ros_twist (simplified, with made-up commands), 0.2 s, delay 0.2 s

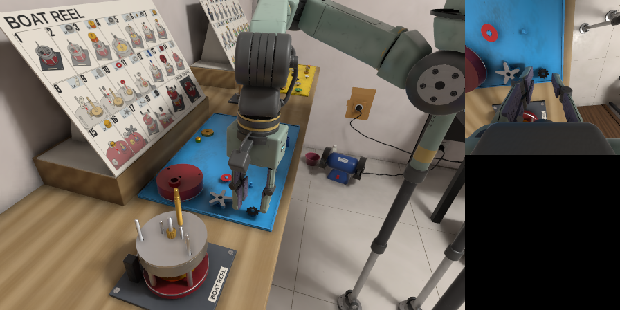R 569 136 47, 0 1 -100, -93 36 0, 35. Camera 586 512 387, 5 -84 -55, -100 -6 1

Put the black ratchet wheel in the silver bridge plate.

twist: {linear: {x: -0.005, y: -0.004, z: -0.021}, angular: {x: 0.00, y: 0.00, z: 0.00}}
gripper: {position: 0.035}
